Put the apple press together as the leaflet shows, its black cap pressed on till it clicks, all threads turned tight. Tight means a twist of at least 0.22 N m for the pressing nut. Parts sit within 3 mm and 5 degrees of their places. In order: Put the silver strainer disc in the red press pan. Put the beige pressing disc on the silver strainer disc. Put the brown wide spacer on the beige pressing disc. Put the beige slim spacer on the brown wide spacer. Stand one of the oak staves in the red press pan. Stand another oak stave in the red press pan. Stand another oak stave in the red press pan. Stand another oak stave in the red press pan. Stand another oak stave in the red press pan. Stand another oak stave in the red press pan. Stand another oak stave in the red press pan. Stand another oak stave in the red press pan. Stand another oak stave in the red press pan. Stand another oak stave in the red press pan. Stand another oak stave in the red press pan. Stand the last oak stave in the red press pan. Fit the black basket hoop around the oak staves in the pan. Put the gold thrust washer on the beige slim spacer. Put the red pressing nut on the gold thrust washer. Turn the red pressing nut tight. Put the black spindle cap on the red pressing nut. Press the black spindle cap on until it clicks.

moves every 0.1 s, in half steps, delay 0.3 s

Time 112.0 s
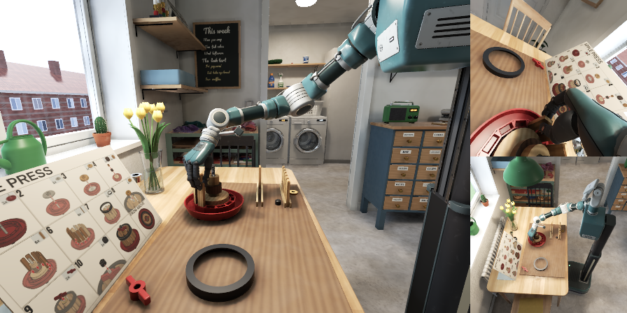C514 R470567420497600499443497418014t517531624i524561625m509560625r490542556l478541551e558501467

R502470498t499500500l500501503
R502440498r500499505
R506416501
R511406510500502500500l500500501
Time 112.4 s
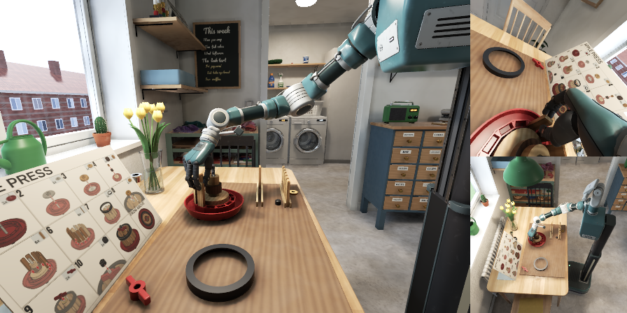C514 R470567420497600499443497418019t515530624i524563625m507564625r490541561l478539556e558501467

R521422522500508500500l501499502
R533450534500516500500e535476546
R547480548500526498500
R553500560498534498500
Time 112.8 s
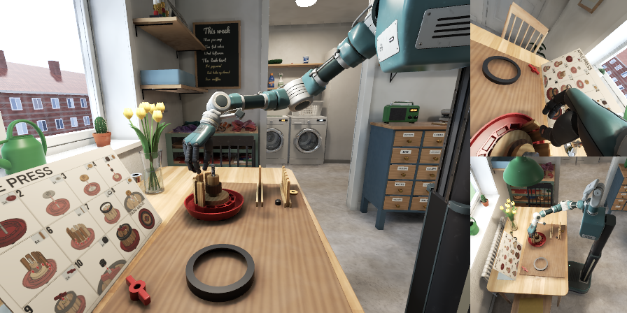C514 R471551421497600499442497418020t515529624i524564625m507564625r490540566l478540558e559496473

R558514566498536498500
R561520571500536498500
R563524571500536498500
R563524571500534498500
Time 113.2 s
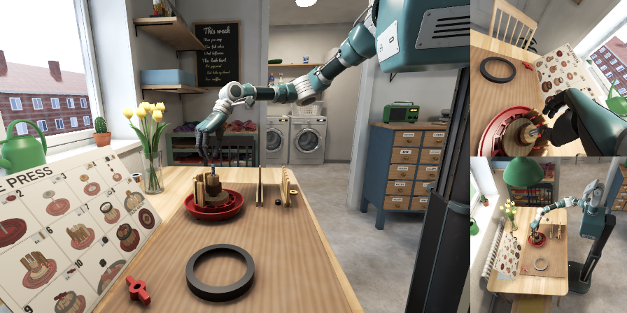C514 R481545433497600499426497433020t515529624i524564625m507564625r490540566l479539560e575492486

R563524571500534498500
R563524571500536498500
R563524571500536500500
R563522573500536500500
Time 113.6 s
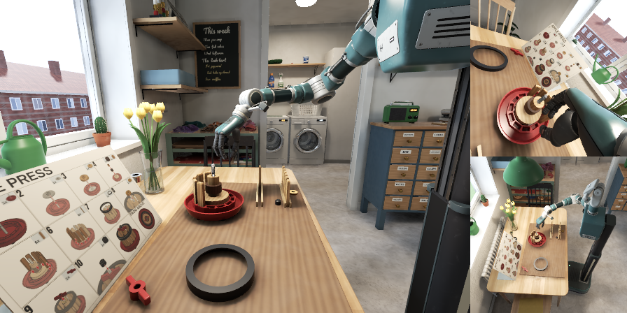C514 R493549447498600500413498452020t515529624i524564625m507564625r490540566l479539560e589490492

R563524573500536498500
R563524571500536498500
R563524571500536498500
R561524569500534498500
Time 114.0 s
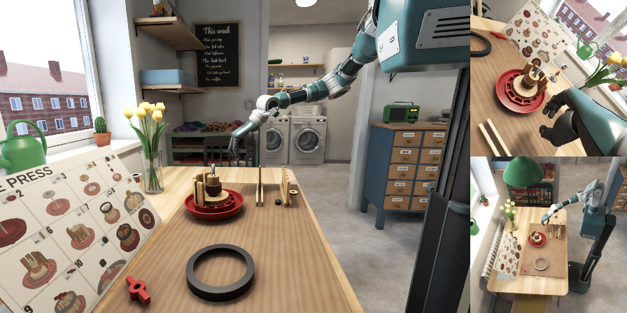C514 R508555466498600500402498480020t515529624i524564625m507564625r490540566l479539560e609484497

R548530553500526498500
R531532534500518500500
R515522517500510500500
R505508505
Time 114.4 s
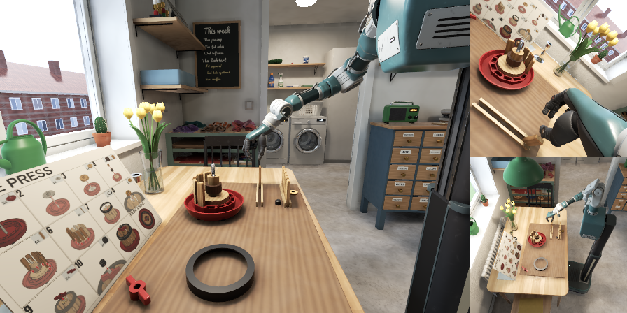C514 R520560480500600500400500503020t515529624i524564625m507564625r490540566l479539560e618478498

hold
R501500496
hold
hold
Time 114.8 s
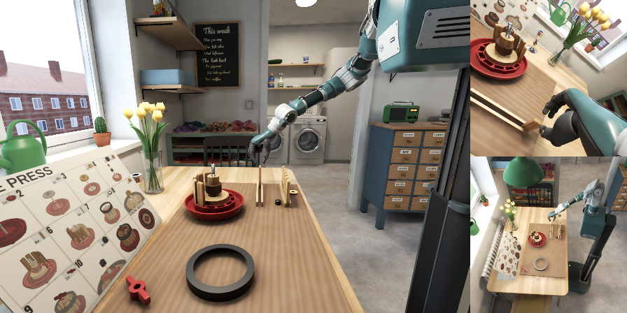C514 R524564485500600500401500511020t515529624i524564625m507564625r490540566l479539560e620478498

hold
R502512490
R503526482500502500500e495516495
R503534484
R499532492
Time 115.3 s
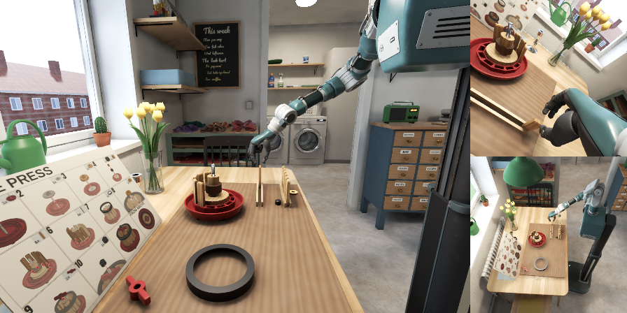C514 R524565484500600500401500511020t515529624i524564625m507564625r490540566l479539560e620479497

R501522496
hold
R502498498
Rt500503500i500497500m500497500
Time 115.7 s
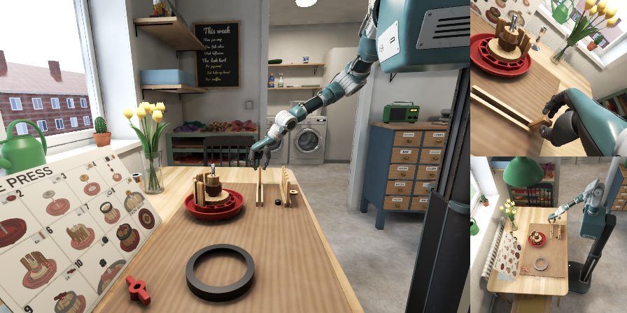C514 R524572482500600500401500512020t515529624i524564625m507564625r490540566l479539560e619483496

Rt500505500i500495500m500495500
Rt500505500i500495500
Rt500505500i500495500m500495500
Rt500504500i500495500m500495500
Rt500504500i500495500m500495500
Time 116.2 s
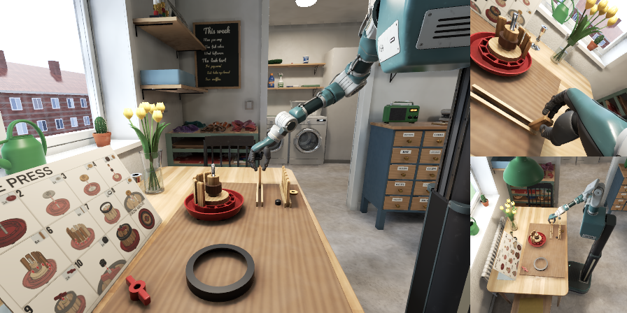C514 R524572483500600500401500512014t515532624i524561626m507561625r490540566l479539560e619483496

Rt500501500i500497500m500499500
Rt501511496i499495498m499496498r500501499l500500499
Rt502522491i498491496m499491495r500500497l500500497
Rt503529487i497487494m499487493
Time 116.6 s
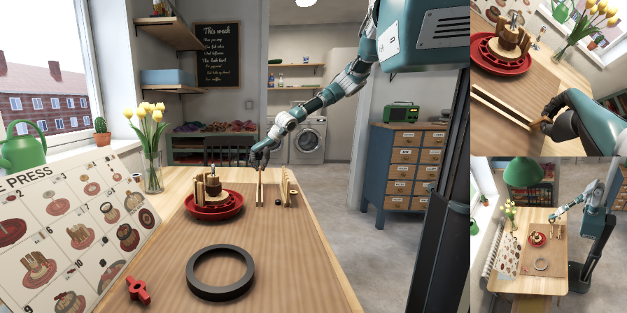C514 R524572483500600500401500512007t515534625i524557626m507557626r490540566l479539560e619483496

R501494496r500500497l501500497
R501472496i497486494m499487493r500500497l501501498
R502444498l501501498
R501426496r500500497l500500498
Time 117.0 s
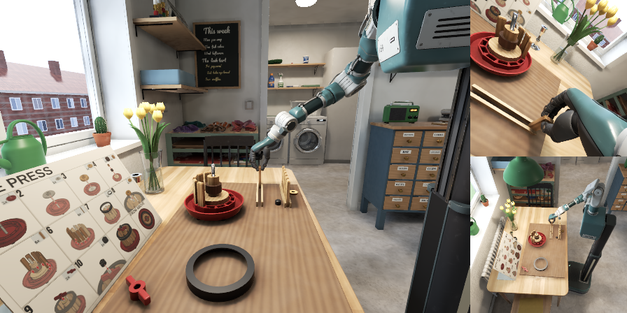C514 R524572483500600500401500512005t515537624i524556625m506557625r490540564l479539557e619483496

R498424489500498500500l500500498
R486440473500484500500r500500497l500500498
R474460459500470500500
R466474448500464500500m498486493r499501498l500501498
